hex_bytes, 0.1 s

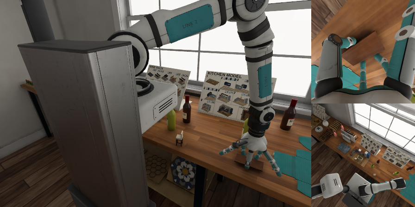R 391 596 569, -1 100 0, 57 0 83, 67, tips 0 -41 147, 113 -37 129, 24 34 147, -25 34 146, -113 -37 129. Base. Camera 614, -3 45 89, 100 6 0

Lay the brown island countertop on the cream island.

8008008008008008009B88007C87FB7F280780E81E8347FB7E082E7FB800800800800800800
